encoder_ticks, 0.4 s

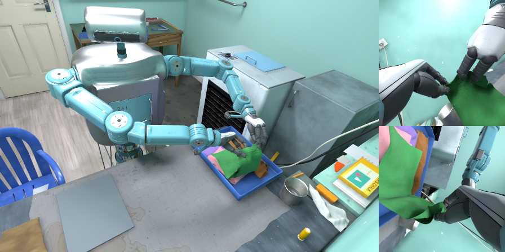R joints 85 -20 -85 45 -92 17 97, 579 307 187, 76 45 -47, -46 88 10, 1, tips 14 38 126, 21 51 126, 2 56 129. L joints 30 80 -32 110 -5 -11 87, 588 380 210, 68 -20 -71, -70 13 -71, 0, tips 18 -39 125, 23 -52 126, 3 -44 124. Torso joints 266. Base. Camera 945 -253 814, -62 46 -64, 53 84 9
3016,1820,1086,2565,998,2237,3151,1,14,38,126,21,51,126,2,56,129,2391,2964,1687,3294,1993,1925,3040,0,18,-39,125,23,-52,126,3,-44,124,266,0,0,2048

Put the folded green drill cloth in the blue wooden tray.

3003,1825,1079,2570,990,2223,3147,0,18,67,113,20,34,118,5,40,121,2342,2952,1727,3287,1957,1930,3059,0,18,-65,114,19,-32,116,5,-39,120,266,0,0,2048
